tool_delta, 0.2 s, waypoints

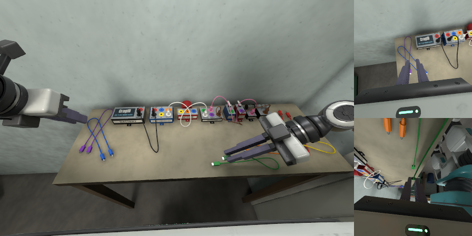R 166 382 170, -77 64 -7, 9 0 -100, 12. L -304 303 252, -2 89 46, 100 1 4, 21. Base. Head -2 50. Camera 1339, 0 76 65, 100 0 0

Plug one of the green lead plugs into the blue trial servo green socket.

R500473480501527501488 L500500500 B500500500
